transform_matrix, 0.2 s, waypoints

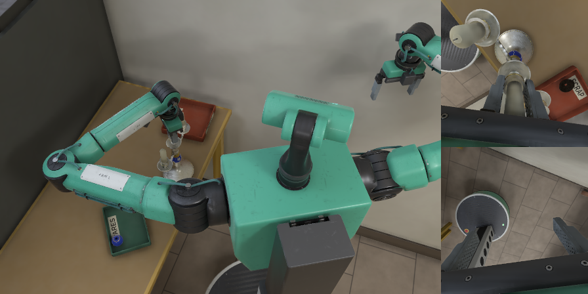R 354 -415 1231, 0 0 -100, 0 -100 0, 110. L 473 275 1025, 1 0 -100, 96 29 1, 28. Base. Camera -460 257 2207, 58 -9 -81, -17 -98 -1
right matrix: 1.000 0.000 -0.001 0.354 0.000 -1.000 0.001 -0.415 -0.001 -0.001 -1.000 1.231; gripper: 0.110
left matrix: -0.291 0.957 0.008 0.473 0.957 0.291 -0.001 0.275 -0.003 0.007 -1.000 1.025; gripper: 0.028
base: 0.000 0.000 0.000

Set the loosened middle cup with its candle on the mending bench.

right matrix: 1.000 0.000 0.000 0.354 0.000 -1.000 0.001 -0.415 0.000 -0.001 -1.000 1.231
left matrix: -0.286 0.958 0.011 0.476 0.958 0.286 -0.005 0.279 -0.008 0.009 -1.000 1.040; gripper: 0.000
